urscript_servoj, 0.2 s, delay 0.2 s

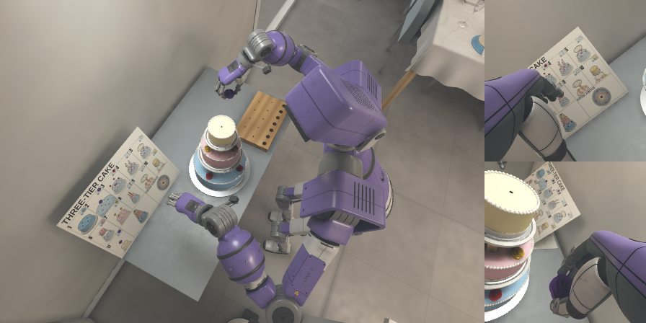R joints 63 57 -16 127 73 -91 14, 445 -222 1059, 0 -1 -100, 85 53 -1, 33, tips 15 21 124, 24 68 125, 6 69 125, -10 43 56. L joints 43 58 -18 129 49 -68 24, 479 220 973, 17 -6 -98, -92 35 -17, 96, tips 15 18 120, 21 -109 123, 4 -111 123, -13 -112 119. Torso joints 443. Base. Camera 325 461 1901, 1 -44 -90, -98 -20 8
servoj([1.1010, 0.9933, -0.2740, 2.2099, 1.2668, -1.5894, 0.2510]) # right
rq_move(168) # right
set_thumb([0.015, 0.021, 0.124]) # right
set_index([0.024, 0.068, 0.125]) # right
set_middle([0.006, 0.069, 0.125]) # right
set_ring([-0.010, 0.043, 0.056]) # right
servoj([0.7547, 1.0200, -0.3071, 2.2463, 0.8544, -1.1807, 0.4200]) # left
rq_move(0) # left
set_thumb([0.015, 0.018, 0.120]) # left
set_index([0.021, -0.109, 0.123]) # left
set_middle([0.004, -0.111, 0.123]) # left
set_ring([-0.013, -0.112, 0.119]) # left
set_torso([0.443])
set_base([0.000, 0.000, 0.0000])

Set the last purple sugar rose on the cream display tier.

servoj([1.4475, 0.7477, -0.4441, 2.0770, 1.3986, -1.7420, 0.1379]) # right
rq_move(209) # right
set_thumb([0.016, 0.030, 0.123]) # right
set_index([0.023, 0.065, 0.124]) # right
set_middle([0.006, 0.065, 0.124]) # right
set_ring([-0.010, 0.042, 0.056]) # right
servoj([0.7537, 1.0203, -0.3062, 2.2461, 0.8557, -1.1790, 0.4198]) # left
set_index([0.021, -0.113, 0.121]) # left
set_base([0.000, 0.000, 0.0001])
